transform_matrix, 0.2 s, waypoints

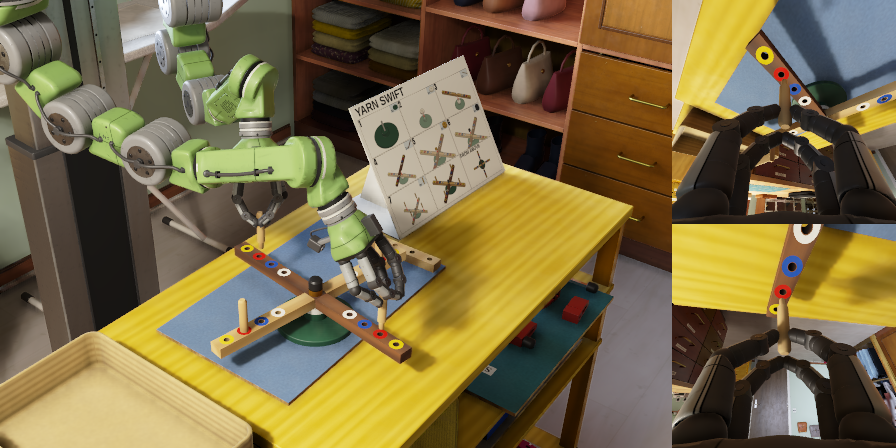R 801 -20 160, 56 14 -82, -25 97 0, 7, tips 18 -11 145, 18 12 145, -18 3 146, -18 -6 145. L 482 -2 163, 31 -29 -91, 70 72 1, 7, tips 18 12 145, 18 -11 145, -18 -7 146, -18 3 146. Base. Camera 1481 -918 987, -56 64 -53, 75 67 1
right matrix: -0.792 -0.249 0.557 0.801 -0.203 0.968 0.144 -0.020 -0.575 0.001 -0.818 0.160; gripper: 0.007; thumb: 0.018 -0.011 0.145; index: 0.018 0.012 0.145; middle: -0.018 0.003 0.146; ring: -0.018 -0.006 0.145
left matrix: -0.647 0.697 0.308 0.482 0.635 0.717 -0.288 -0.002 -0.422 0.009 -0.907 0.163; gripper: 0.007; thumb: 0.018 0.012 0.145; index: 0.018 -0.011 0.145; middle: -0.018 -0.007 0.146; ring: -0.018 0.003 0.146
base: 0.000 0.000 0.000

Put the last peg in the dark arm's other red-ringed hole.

right matrix: -0.792 -0.249 0.557 0.801 -0.204 0.968 0.144 -0.020 -0.575 0.001 -0.818 0.160; gripper: 0.000; thumb: 0.018 0.013 0.131; index: 0.019 -0.023 0.123; middle: -0.018 -0.031 0.120; ring: -0.018 0.028 0.122
left matrix: -0.634 0.714 0.297 0.479 0.647 0.700 -0.302 -0.009 -0.424 0.000 -0.906 0.160; gripper: 0.000; thumb: 0.018 -0.012 0.132; index: 0.018 0.024 0.122; middle: -0.018 0.029 0.121; ring: -0.018 -0.033 0.119
